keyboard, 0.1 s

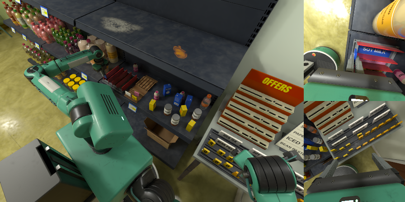R 339 544 109, 35 91 22, 54 0 -84, 110. L -372 817 859, 1 100 0, 59 0 81, 5. Base. Camera 916, 1 81 59, 100 -2 0

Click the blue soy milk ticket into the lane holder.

L> a1 f11 w1 x5
